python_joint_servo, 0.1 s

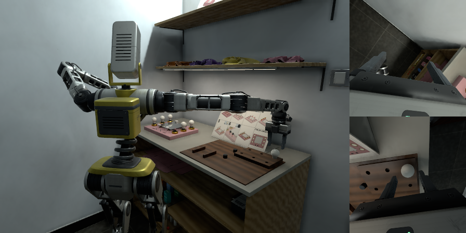R joints 82 100 -94 50 -81 82 -12, 179 -754 99, 0 0 -100, -64 -77 0, 58. L joints 138 44 -144 122 -85 74 -47, 392 286 169, 12 32 -94, 94 -34 0, 110. Torso joints 388. Base. Camera -902 -377 493, 96 14 -22, 15 -99 -1
right.servo_j([1.427, 1.752, -1.640, 0.865, -1.413, 1.428, -0.208])
right.gripper.move(0.058)
left.servo_j([2.413, 0.773, -2.511, 2.131, -1.478, 1.294, -0.829])
left.gripper.move(0.110)
torso.move(0.388)
base.move(0.000, 0.000, 0.000)

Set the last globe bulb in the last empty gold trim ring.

right.servo_j([1.419, 1.742, -1.675, 0.856, -1.382, 1.397, -0.212])
right.gripper.move(0.054)
left.servo_j([2.412, 0.772, -2.510, 2.130, -1.478, 1.294, -0.829])
